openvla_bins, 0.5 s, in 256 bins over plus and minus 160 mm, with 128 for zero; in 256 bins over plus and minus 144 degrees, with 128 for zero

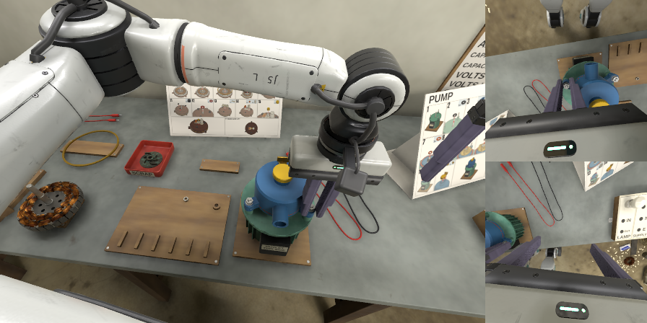R 374 37 346, 0 67 74, 93 28 -25, 128. L 136 92 426, 0 67 74, -99 -9 9, 18. Base. Head 15 48. Camera 560, 0 -67 -74

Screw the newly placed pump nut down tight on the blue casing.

128 128 128 128 128 128 255 134 127 129 128 100 97 36 128 128 128 128 128
